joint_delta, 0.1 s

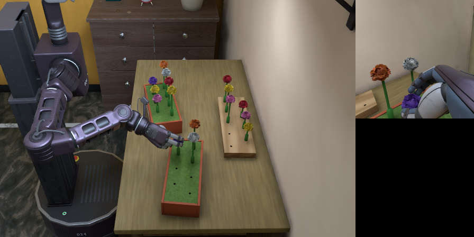R joints 119 99 -118 128 -153 56 -57, 476 -406 139, 74 23 -63, 45 -87 21, 28, tips 13 18 105, 20 56 105, 4 60 105, -9 36 47, -19 35 43. Torso joints 522. Base. Camera 402 -1257 965, 6 76 -65, 100 -8 0

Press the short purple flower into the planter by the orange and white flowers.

R500500502499503499497506t501497500i500505500m500505500r500500500l500500500 B500500500
